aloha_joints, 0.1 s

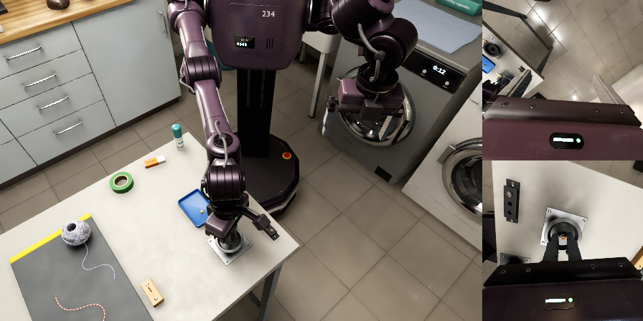R joints 78 -19 -4 18 10 -92 124, 713 -14 42, 6 2 -100, 91 -41 5, 14. L joints 146 18 -144 73 -84 57 122, 545 242 256, 0 0 -100, 0 100 0, 110. Torso joints 636. Camera 1044 45 763, -61 -6 -79, -10 100 0
[2.548, 0.310, -2.510, 1.273, -1.460, 1.001, 2.130, 1.00, 1.357, -0.330, -0.078, 0.307, 0.171, -1.605, 2.161, 0.13, 0.636]

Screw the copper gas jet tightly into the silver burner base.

[2.546, 0.309, -2.510, 1.270, -1.460, 1.001, 2.129, 1.00, 1.361, -0.329, -0.074, 0.297, 0.167, -1.600, 2.162, 0.13, 0.636]
